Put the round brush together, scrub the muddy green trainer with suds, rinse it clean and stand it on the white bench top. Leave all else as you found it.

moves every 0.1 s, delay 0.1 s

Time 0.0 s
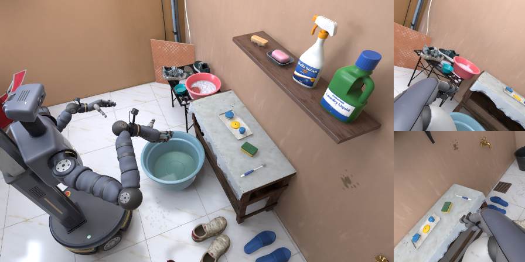C549 R455726448538547580580526447096t515488623i521606624m504606625r487607622l472604602e433726351 L353775531588540475470507405096t515512623i521394624m504394625r487393622l472396602e248803481

hold
B500500497
B500500490
B500500479
R500500499 B500500468
L501500499 B500500458
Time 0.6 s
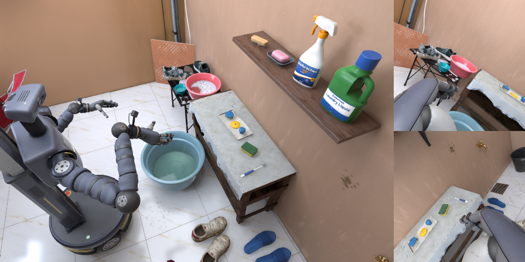C549 R457726440542547578577526442096t515488623i521606624m504606625r487607622l472604602e430726345 L359775528587540471465507406096t515512623i521394624m504394625r487393622l472396602e252803484

R500500498 B500500450
B500500442
B500500435
B500500429
B500500424
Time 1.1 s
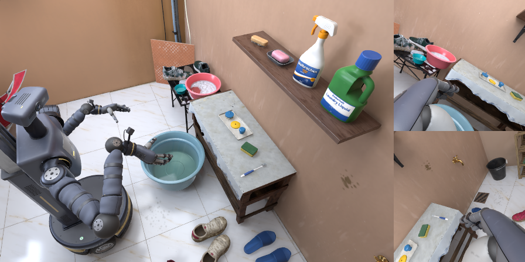C549 R458726406558547566563526427096t515488623i521606624m504606625r487607622l472604602e411726319 L383775514578540452446507416096t515512623i521394624m504394625r487393622l472396602e268803495

R500500499 L501500500 B500500420
B500500418
B500500418
B500500419
B500500421
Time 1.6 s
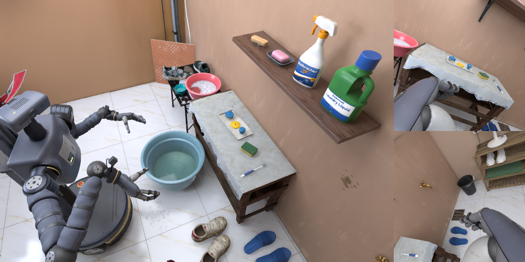C549 R449727362575547546538526411096t515488623i521606624m504606625r487607622l472604602e377726293 L409775487560540431423507436096t515512623i521394624m504394625r487393622l472396602e294803503

B500500424
B500500428
B500500434
L499500500 B500500442
R500499501 B500500450
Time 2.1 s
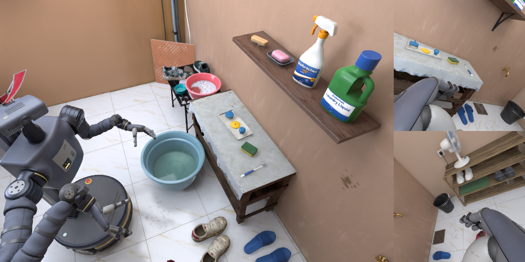C549 R430727328584547526515526405096t515488623i521606624m504606625r487607622l472604602e343726279 L424775459541540418410507458096t515512623i521394624m504394625r487393622l472396602e316803504

B500500459
R501500501 L500500501 B500500468
R501500501 B500500479
L500500501 B500500489
R501500501 L500500502 B503500497
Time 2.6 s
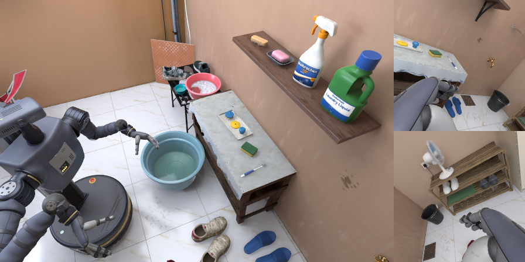C549 R420726316587547517504526404096t515488623i521606624m504606625r487607622l472604602e329726277 L428775447532540414406507468096t515512623i521394624m504394625r487393622l472396602e325803502

B511500500
B521500501
B532500501
B542500501
B551500501
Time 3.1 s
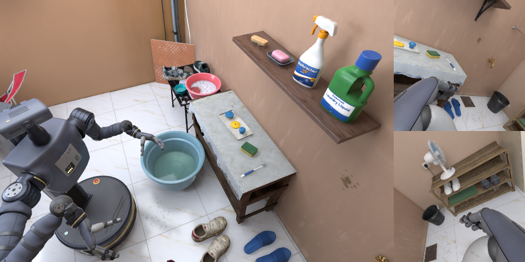C549 R433726313587547517504526404096t515488623i521606624m504606625r487607622l472604602e342726274 L440775445532540414406507468096t515512623i521394624m504394625r487393622l472396602e337803500

B557500501
B563500501
B567500501
B569500500
B569500500
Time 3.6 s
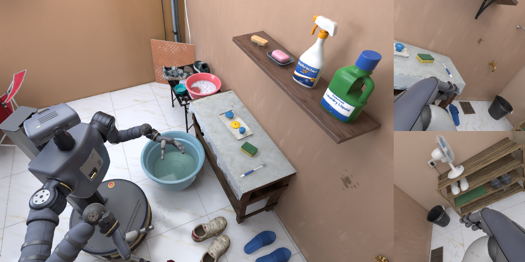C549 R466727305587547517505526404096t515488623i521606624m504606625r487607622l472604602e375726266 L473775437532540414406507467096t515512623i521394624m504394625r487393622l472396602e370803492

B567500500
B564500501
B559500501
B552500501
B544500500
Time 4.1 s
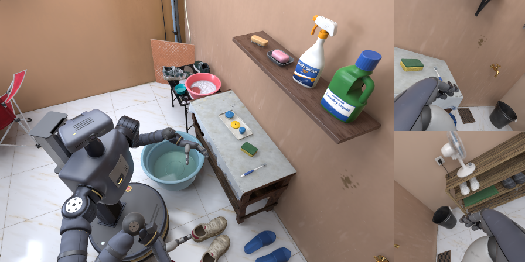C549 R499727298586547517505526404096t515488623i521606624m504606625r487607622l472604602e408726259 L505775430532540414406506467096t515512623i521394624m504394625r487393622l472396602e402803485

B534500500
B524500500
B514500500
B505500503
B500500512
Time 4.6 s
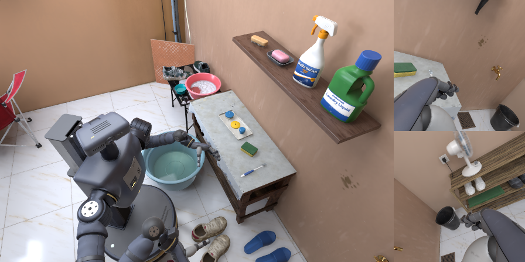C549 R510727296586547517505526404096t515488623i521606624m504606625r487607622l472604602e419726256 L516775427533540414406506467096t515512623i521394624m504394625r487393622l472396602e413803482

B499500526
R501499501 B500500540
R502500502 L500501501 B500500553
B500500563
L499499501 B500500570
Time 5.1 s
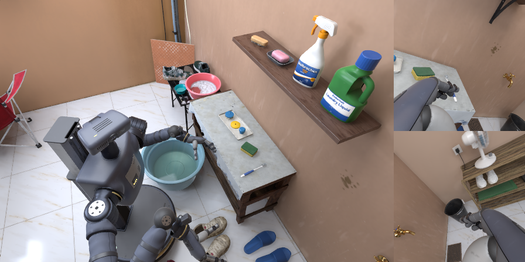C549 R524726315583547531520526406096t515488623i521606624m504606625r487607622l472604602e441726261 L509775446546540421412506453096t515512623i521394624m504394625r487393622l472396602e398803484

R500500501 B500500574
L500500501 B500500576
B500500574
B500500570
B500500563
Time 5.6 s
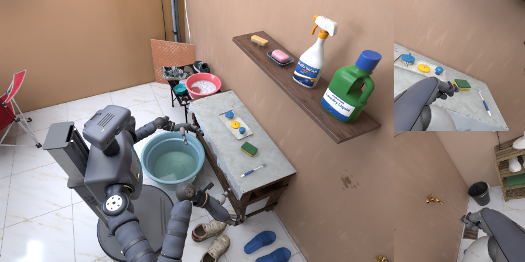C549 R541726353571547552545526414096t515488623i521606624m504606625r487607622l472604602e475726279 L491775475565540436428507431096t515512623i521394624m504394625r487393622l472396602e374803481

B500500554
B500500542
R500499499 L501500499 B500500528
R500499498 B500500514
R500500497 L501499499
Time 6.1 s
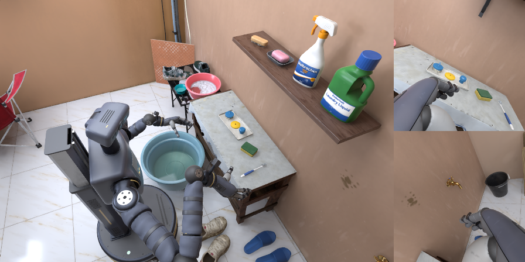C549 R545726373564547561556526421096t515488623i521606624m504606625r487607622l472604602e490726290 L479775487574540446438507422096t515512623i521394624m504394625r487393622l472396602e363803477

B500500501
L500500499 B500500503
B500500505
B500500507
B500500509
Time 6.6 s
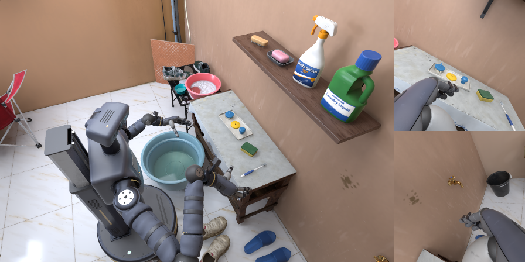C549 R545726374563547562557526422096t515488623i521606624m504606625r487607622l472604602e491726291 L478775488574540446439507421096t515512623i521394624m504394625r487393622l472396602e362803477

B500500511
B500500512
B500500513
B500500514
B500500515
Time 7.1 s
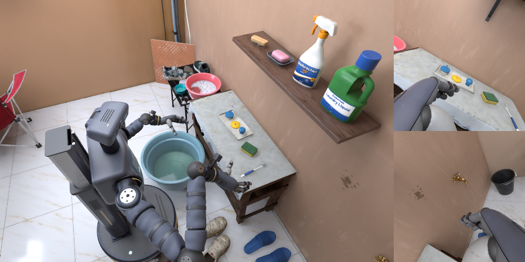C549 R546726381560547565561526425096t515488623i521606624m504606625r487607622l472604602e496726296 L474775491577540450443507418096t515512623i521394624m504394625r487393622l472396602e358803475

B500500516
B500500517
B500500517
B500500518
B500500518
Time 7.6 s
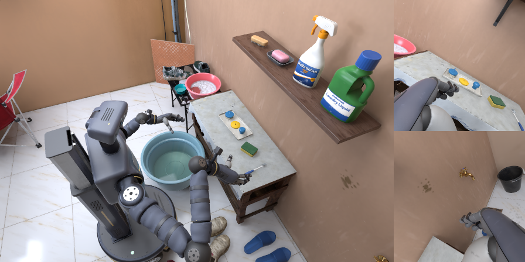C549 R547726390556547568565526429096t515488623i521606624m504606625r487607622l472604602e502726302 L468775496580540455448507415096t515512623i521394624m504394625r487393622l472396602e354803473

B500500518
B500500518
B500500518
B500500517
B500500516
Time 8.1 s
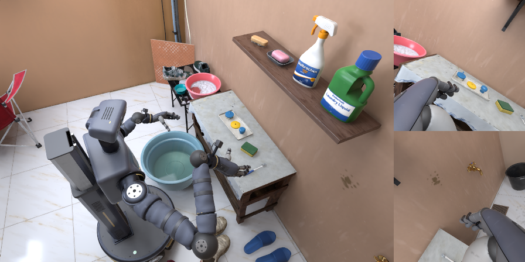C549 R547726401551547572570526433096t515488623i521606624m504606625r487607622l472604602e508726309 L461775500582540460454507411096t515512623i521394624m504394625r487393622l472396602e348803470

B500500515
B500500515
B500500514
B500500513
B500500511
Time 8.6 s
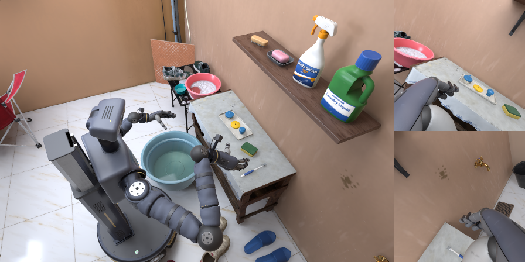C549 R546726409547547575573526437096t515488623i521606624m504606625r487607622l472604602e512726315 L455775504585540465459507409096t515512623i521394624m504394625r487393622l472396602e345803467

B500500509
B500500508
B500500506
B500500505
B500500503
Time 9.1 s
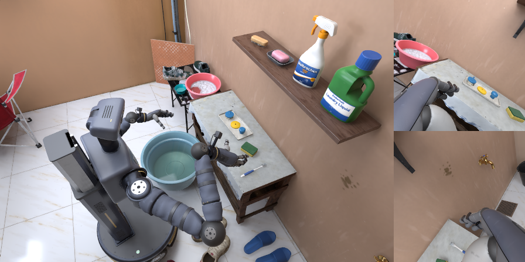C549 R546726413545547576575526439096t515488623i521606624m504606625r487607622l472604602e515726319 L452775505585540467461507408096t515512623i521394624m504394625r487393622l472396602e343803465

hold
hold
B500500501
hold
B500500502
B500500503
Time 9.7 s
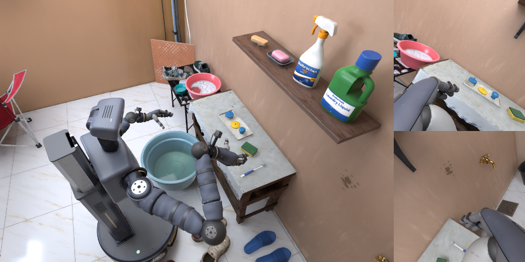C549 R546726413545547576575526439096t515488623i521606624m504606625r487607622l472604602e515726319 L452775506586540467462507408096t515512623i521394624m504394625r487393622l472396602e342803465

B500500504
B500500504
B500500504
B500500505
B500500506
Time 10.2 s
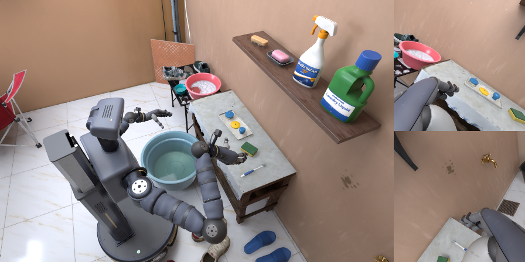C549 R546726415544547577576526441096t515488623i521606624m504606625r487607622l472604602e516726321 L450775506586540469463507407096t515512623i521394624m504394625r487393622l472396602e341803464

B500500506
B500500506
B500500507
B500500507
B500500508
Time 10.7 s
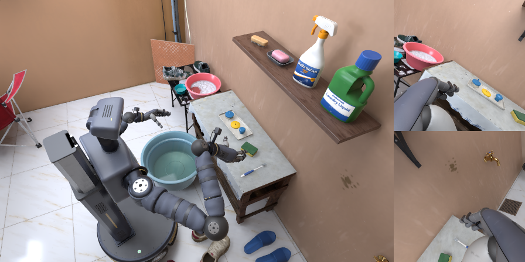C549 R545726419542547578577526442096t515488623i521606624m504606625r487607622l472604602e518726324 L447775508587540471465507406096t515512623i521394624m504394625r487393622l472396602e340803463

B500500508
B500500508
B500500497
hold
hold
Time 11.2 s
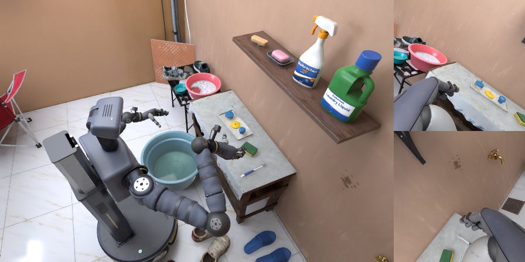C549 R545726421541547578578526443096t515488623i521606624m504606625r487607622l472604602e518726325 L446775508587540472467506406096t515512623i521394624m504394625r487393622l472396602e339803463

hold
hold
hold
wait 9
B500500499
B500500496
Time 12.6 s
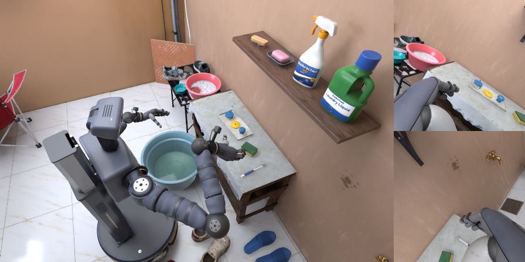C549 R545726420541547578578526443096t515488623i521606624m504606625r487607622l472604602e518726325 L446775508587540471466507406096t515512623i521394624m504394625r487393622l472396602e339803463

B500500492
B500500491
B500500493
B500500503
R500500501i501500500r500495501 L499500501
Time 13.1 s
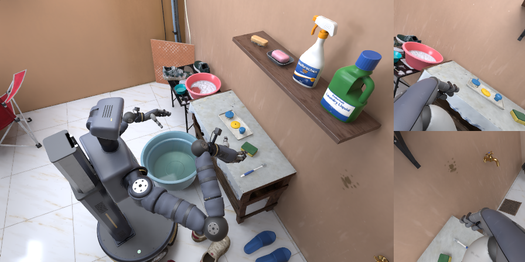C549 R545726417543547577577526441096t515488623i521606624m504606625r487607622l472604602e517726323 L449775507586540470464507407096t515512623i521394624m504394625r487393622l472396602e340803464

R499500503m501500500r500472499l501485506 L498500501
R500500501i502500500m502500500r501440477l505454502
Rr502440452l507436478 L501500499
R500500498r504464447l506451454
L501500500
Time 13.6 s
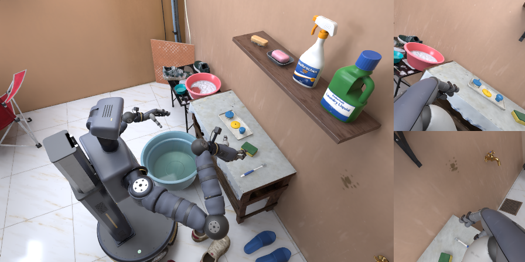C549 R545726419542547578577526442096t515488623i523605624m506606625r490543589l476547596e518726324 L448775507587540470465507407096t515512623i521394624m504394625r487393622l472396602e340803463

Rr500500487l501499476
Rl500501492
Rr500500499l500501497 B497500500
Rr500500499 B487500500
B474500500
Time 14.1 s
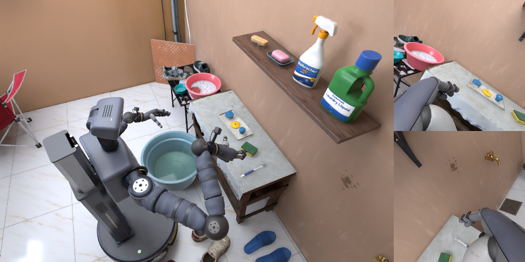C549 R545727418542547577577526442096t515488623i523606624m506606625r490540567l478539560e516726322 L447776507587540470465506407096t515512623i521394624m504394625r487393622l472396602e338803462

B467500500
B472500499
B486500500
B497500504
B502500512
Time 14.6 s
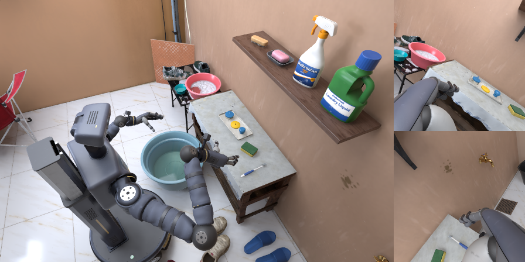C549 R534726410542547578577526442096t515488623i523606624m506606625r490540566l478539560e508726316 L437775499587540471465507407096t515512623i521394624m504394625r487393622l472396602e329803455

B502500521
B502500529
L499500500 B502500537
R500500501 B503500545
R500500502 B503500552
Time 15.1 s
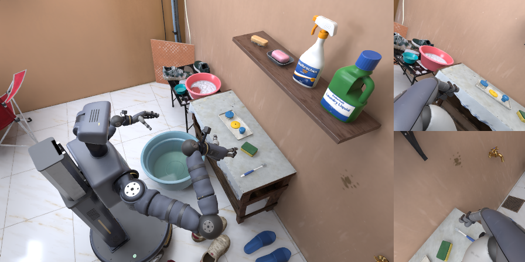C549 R533727426534547581583526450096t515488623i523606624m506606625r490540566l478539560e516726331 L427775505589540479474507404096t515512623i521394624m504394625r487393622l472396602e323803449

L499500501 B503500558
B503500564
L499500500 B504500569
B505500574
B505500578
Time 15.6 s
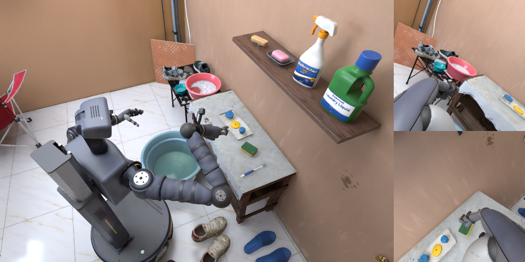C549 R521726460515547587592526470096t515488623i523606624m506606625r490540566l478539560e527726366 L400775512592540500497507400096t515512623i521394624m504394625r487393622l472396602e311803434

B505500581
R499499500 B505500583
B505500585
B505500585
B505500585
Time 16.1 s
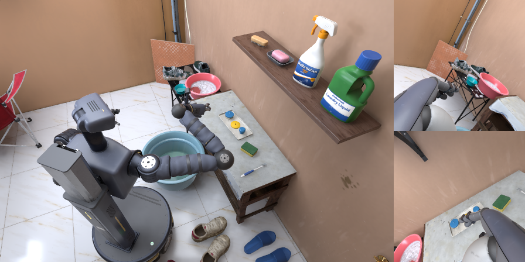C549 R495726500488547587597526499096t515488623i523606624m506606625r490540566l478539560e529726412 L364775513587540528527507404096t515512623i521394624m504394625r487393622l472396602e303803411

B505500584
B505500582
B505500578
B504500574
B504500570
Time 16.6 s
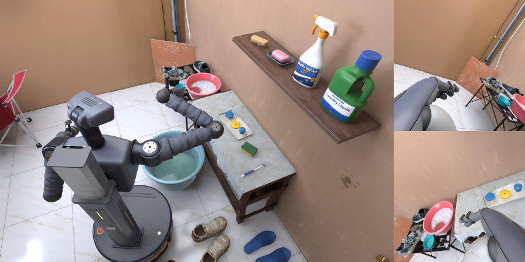C549 R458726529463547580592526528096t515488623i523606624m506606625r490540566l478539560e517726454 L329775502575540552555507416096t515512623i521394624m504394625r487393622l472396602e301803387

B504500565
B504500559
B503500552
R501500499 B503500544
B502500537
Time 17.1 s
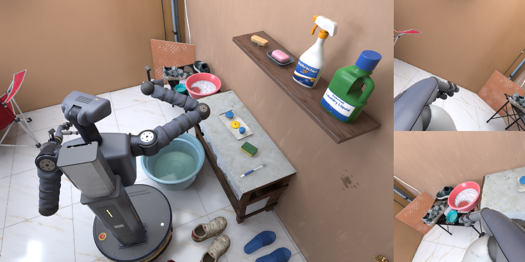C549 R427726542446547570584526548096t515488623i523606624m506606625r490540566l478539560e502726481 L307775488562540568572507431096t515512623i521394624m504394625r487393622l472396602e305803370

R501500500 B502500529
R501500500 L501500501 B502500521
B501500512
R501500500
L501499500
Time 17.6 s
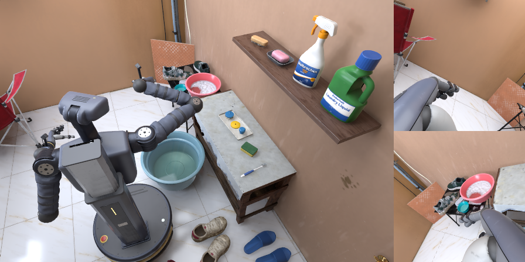C549 R414727546440547565580526554096t515488623i523606624m506606625r490540566l478539560e496726489 L299775482556540573577507437096t515512623i521394624m504394625r487393622l472396602e306803366

hold
L500500500
hold
hold
R513505499498501499500t500502501i501497501m500498500
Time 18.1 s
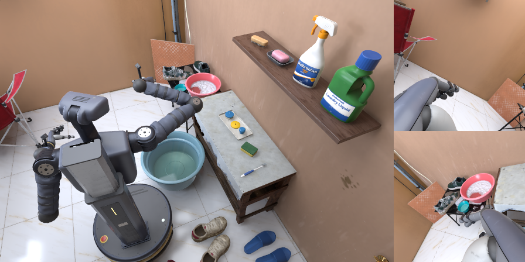C549 R415726546440547565580526554096t515488623i523606624m506606625r490540566l478539560e496726489 L300775482556540572577507437096t515512623i521394624m504394625r487393622l472396602e306803366

R527512498495502497500t500510501i501492501m500490500
R540517496493503496500t500510501m500489500
R546520495492504496500i500494500m500495500
R550521496491504495500t500502500i500499500
R550522496490504495500t500509501i499495501m500496500r500500499l501500498
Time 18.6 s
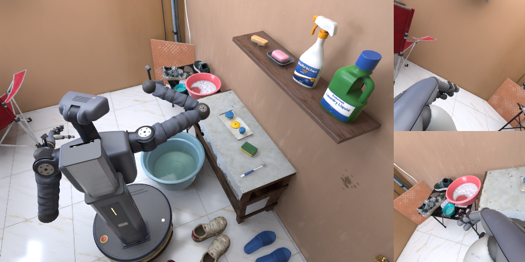C549 R436736544447559562584527546084t515498624i524597625m506598625r490540566l478539560e508728473 L300775482556540572577507437096t515512623i521394624m504394625r487393622l472396602e306803366

R550522496490504495500t500501500i500499500m500498500r501500500l501500500
R550522496491505495500t500499500i500499500r500500501
R550522496491505494500r500500501
R550521496491504494500
R549521496491504495500
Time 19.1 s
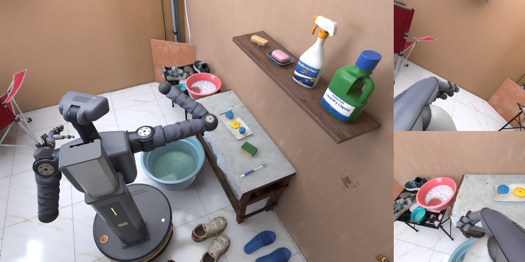C549 R463748541458573554590525535082t515498624i524595626m506595625r490540567l479539560e516727453 L299775482556540572577507437096t515512623i521394624m504394625r487393622l472396602e306803366

R549522496491504495500e507500474
R549522496491504495500
R550522497491505495500
R550522496491505495500
R550522496491504495500
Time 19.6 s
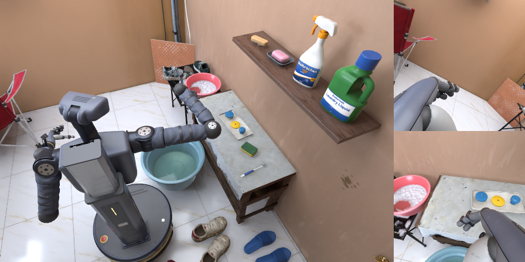C549 R490760539469584543594523524082t515498624i524595626m506595625r490540567l479539560e519726442 L300775482556540572577507437096t515512623i521394624m504394625r487393622l472396602e306803366

R550522497491504494500
R550522497491505494500e501500495
R549522497491505495500
R549522496491504495500
R549522496491504494500
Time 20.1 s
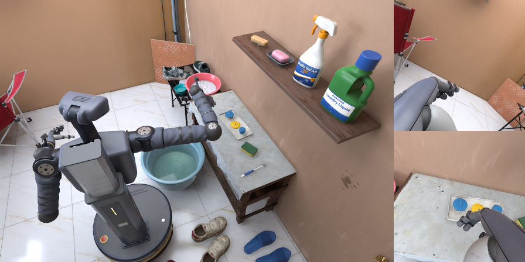C549 R517773537480593530598517514082t515498624i524595626m506595625r490540567l479539560e519725439 L300775482556540572577507437096t515512623i521394624m504394625r487393622l472396602e306803366

R549522497491504494500
R549522497491505495500
R549522497491505495500
R550522497491504494500
R550523497491504494500
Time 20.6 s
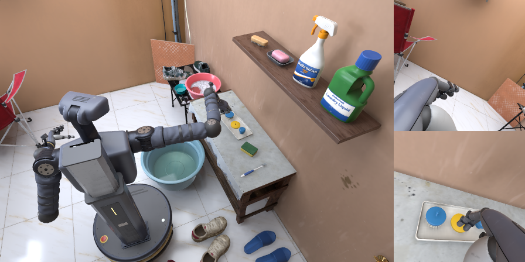C549 R544785534490598515599509504082t515498624i524595626m506595625r490540567l479539560e518725445 L300775482556540572577507437096t515512623i521394624m504394625r487393622l472396602e306803366

R549523497492504494500
R548522497492504494500
R542519497493504495500
R532515498494503496500
R518508499
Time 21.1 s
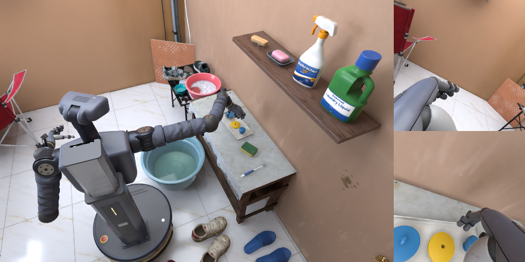C549 R567796532499600501600501496082t515498624i524595626m506595625r490540567l479539560e515729458 L300775482556540572577507437096t515512623i521394624m504394625r487393622l472396602e306803366

R506502500499501499500
hold
hold
hold
hold
R499510501
